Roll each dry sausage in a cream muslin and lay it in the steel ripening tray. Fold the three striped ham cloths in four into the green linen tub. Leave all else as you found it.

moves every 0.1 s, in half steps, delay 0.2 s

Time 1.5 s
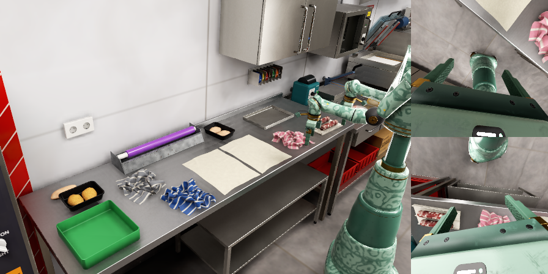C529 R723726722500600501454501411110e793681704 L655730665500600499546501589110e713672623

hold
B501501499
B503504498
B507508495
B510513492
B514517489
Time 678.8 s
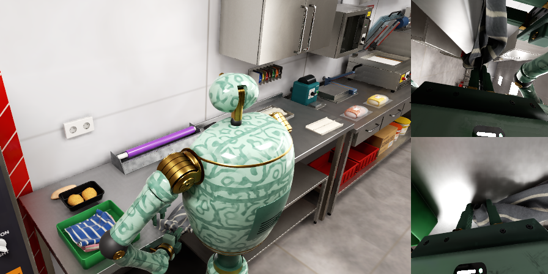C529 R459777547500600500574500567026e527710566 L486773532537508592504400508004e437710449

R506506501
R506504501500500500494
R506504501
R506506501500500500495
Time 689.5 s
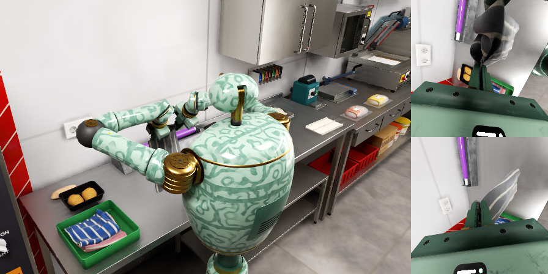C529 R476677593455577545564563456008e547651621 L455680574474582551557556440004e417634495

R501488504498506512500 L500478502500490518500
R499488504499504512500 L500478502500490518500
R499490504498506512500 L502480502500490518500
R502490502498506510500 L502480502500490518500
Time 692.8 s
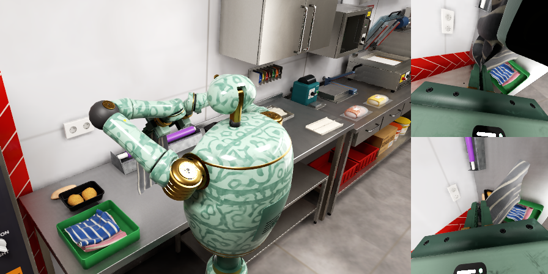C529 R463672582439569539553572456008e532651620 L444671559437569536554572456004e430617488

B496508565
B497507556
B497505544
B498504527
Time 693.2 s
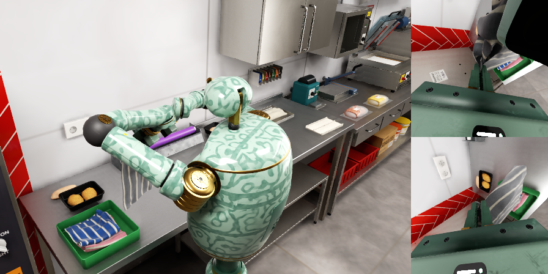C529 R447672562433569527561572468008e508651613 L433671536431569523561572468004e434617463

L503498505
hold
hold
hold
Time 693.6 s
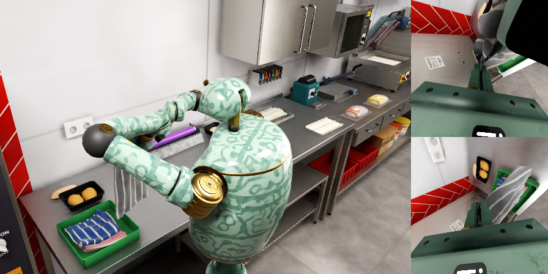C529 R441672552431569520564572473008e497651608 L430671524429569516564572474004e437617452

hold
hold
hold
hold
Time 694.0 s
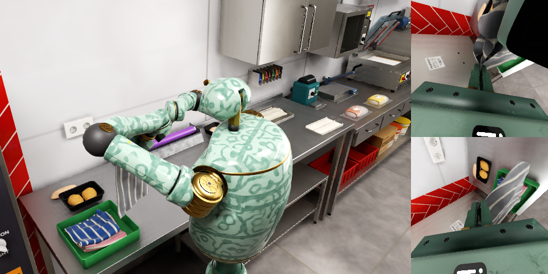C529 R442672552431569520564572473008e497651609 L430671525429569516564572473004e437617453

hold
hold
hold
hold
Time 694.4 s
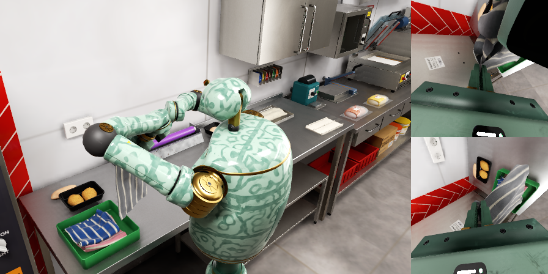C529 R442672552431569520564572473008e497651609 L430671525429569516564572473004e437617453

hold
hold
hold
hold
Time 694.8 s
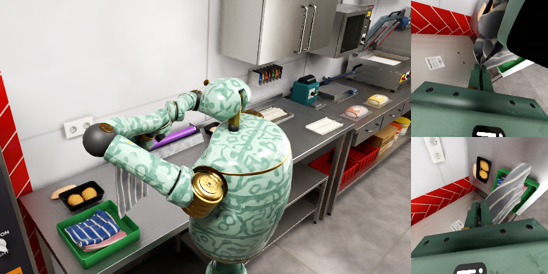C529 R442672552431569520564572473008e497651608 L430671525429569516564572473004e437617453

hold
hold
hold
hold
